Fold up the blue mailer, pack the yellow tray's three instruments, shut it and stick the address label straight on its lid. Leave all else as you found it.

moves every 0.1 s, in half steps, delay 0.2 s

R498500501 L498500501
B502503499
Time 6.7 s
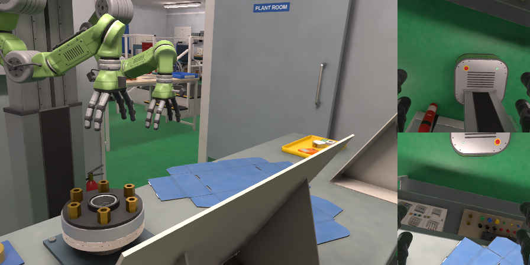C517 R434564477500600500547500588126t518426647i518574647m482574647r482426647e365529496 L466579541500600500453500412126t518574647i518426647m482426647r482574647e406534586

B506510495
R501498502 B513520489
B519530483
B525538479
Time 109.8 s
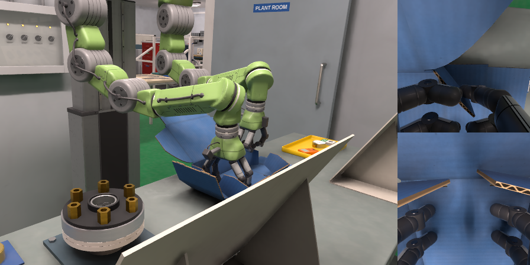C517 R521599449508599508423501564062t519461646i518538644m482542646r482458647e448545479 L543591496499599510564493576000t500501647i518489608m482489608r482511608e494540548

L450500463493498505500
L443506479495500504500t500498499
L443510489
L456512497t500498500
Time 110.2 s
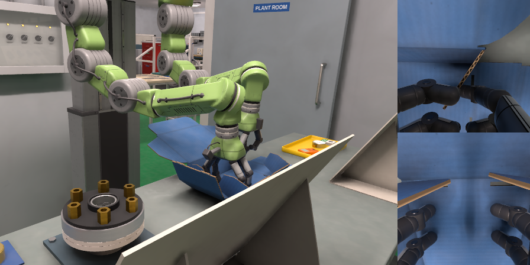C517 R521599449508599508423501564062t519461646i518538644m482542646r482458647e448545479 L534591487495600505564499577000t500501647i518489609m482489608r482511608e494541545

L476506498
L493488498
L499466498
L502440499
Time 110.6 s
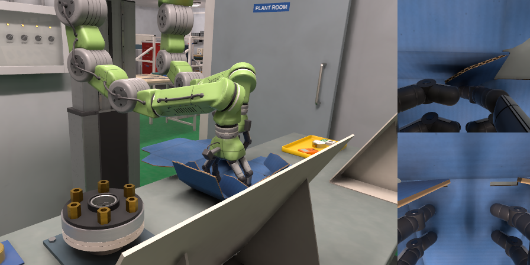C517 R521599449508599508423501564062t519461646i518538644m482542646r482458647e448545479 L526592487495600504564500577000t500499647i518489609m482489608r482511608e489544548

Re492514501 L502424499e503440497
L501426497
L501444497t500501500
L501472497
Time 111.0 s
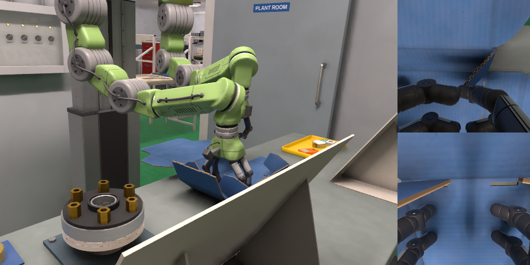C517 R521599449508599508423501564062t519461646i518538644m482542646r482458647e448545479 L526579487495600504564500577000t500499647i518489609m482489608r482511608e490537547

hold
L501500497
hold
Re490514502 Le499488503
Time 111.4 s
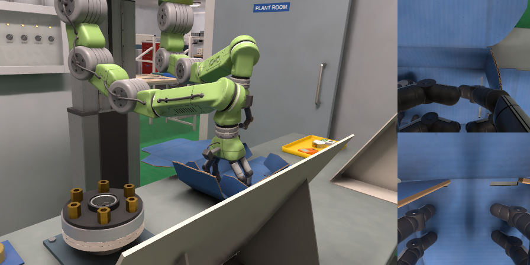C517 R521599449508599508423501564062t519461646i518538644m482542646r482458647e448545479 L526573487495600504564500577000t500500647i518489609m482489608r482511608e490531547

hold
Lt500501500m500500501r500500501
Lt503511504i500497511m500497512r500503512
Lt507530508i500480531m500480531r500520531
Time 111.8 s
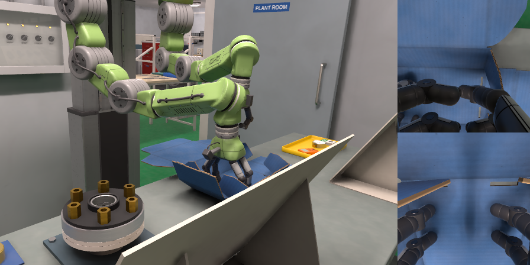C517 R521599449508599508423501564062t519461646i518538644m482542646r482458647e448545479 L526573487495600505564500577000t500500647i518489609m482489608r482511608e490529547

Lt514557504i500454537m500454537r500546537
Lt514557497i500445524m500445524r500555524
Lt509537494i500462508m500462508r500539508
Lt505517494
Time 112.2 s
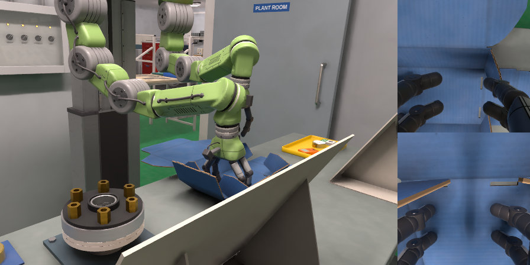C517 R521599449508599508423501564062t519461646i518538644m482542646r482458647e448545479 L526573487495600504564500577071t511544655i518457646m482457645r482543646e490529547

Lt503509496i500492498m500492498r500508498
hold
L504500499500502500500t501498499i500501499m500501499r500499499
L508500499497514499500t500493501i500504501m500504501r500496501
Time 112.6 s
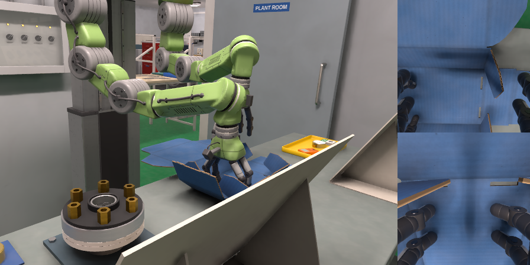C517 R521599449508599508423501564062t519461646i518538644m482542646r482458647e448545479 L526573487495600504564500577126t518572647i518428647m482429647r482572647e490529547

L515498499496528500500t500488502i500512504m500512504r500488504
L520496501496540500500t500497500i500503500m500503500r500497500
L522494502494544500500t500498500i500506501m500506501r500494501
L522496502494546500500t500490502i500519502m500519502r500481502
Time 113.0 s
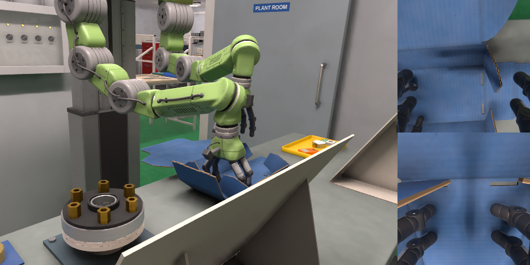C517 R521599449508599508423501564062t519461646i518538644m482542646r482458647e448545479 L528573487496600503574501567114t519564648i518434649m482435649r482566649e490529547

L523494500494546500500t500500499i500499498m500499498r500501498
L523494500493548498500t500500498i500497497m500497497r500503497
L522494502493548498500t500501498i500495497m500495497r500505497e508504504
L522496502493546498500t500497500i500501499m500501499e508506504
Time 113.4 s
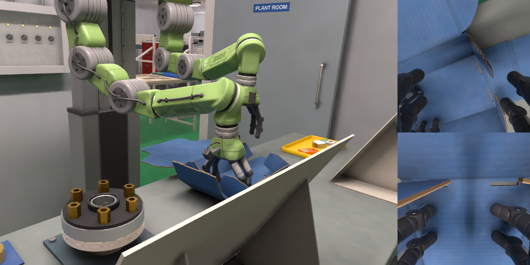C517 R521599449508599508423501564062t519461646i518538644m482542646r482458647e448545479 L532571488496600500592504539102t519561648i518442649m482443649r482558649e491527548

L524494502494546500500t500493501i500508501m500508501r500492501
L523494500494548500500t500484501i500522501m500522501r500478501
L522496502493546498500t500497499i500503499m500503499r500497499e511502500
L520496503493546498500i500498499m500498499r500502499e510504503
